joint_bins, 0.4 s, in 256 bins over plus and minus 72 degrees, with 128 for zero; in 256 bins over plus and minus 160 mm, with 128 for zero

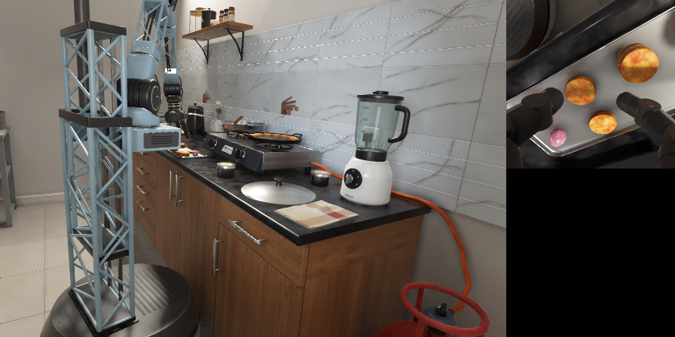R joints -43 24 3 130 -16 27 15, 416 323 884, 7 -8 -99, 70 71 -1, 57, tips 0 -42 176, 30 125 157, 0 39 178, -30 124 157. Torso joints 481. Base. Camera -464 -1168 1157, 68 69 -23, 72 -69 7

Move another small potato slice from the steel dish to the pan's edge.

128 133 125 131 125 120 129 93 128 129 128 128 128 128 128 127 128 128 128 128 128 128 128 128
